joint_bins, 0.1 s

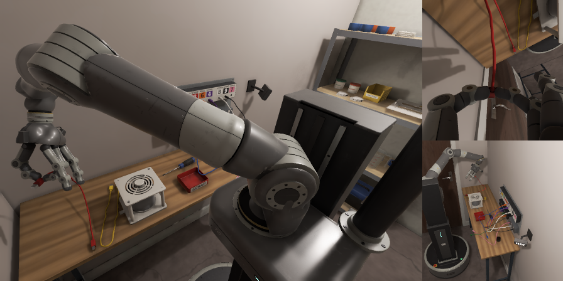R joints 39 61 -43 67 -87 -106 -15, 466 -504 1087, 27 38 -88, -78 62 3, 8, tips 0 -18 157, 30 95 177, 0 14 160, -30 95 176. Torso joints 919. Base. Camera 359 144 1562, -54 -64 -55, -79 61 7

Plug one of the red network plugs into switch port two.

131 123 127 126 129 129 145 0 128 128 128 128 128 128 128 128 128 128 128 128 128 128 128 128
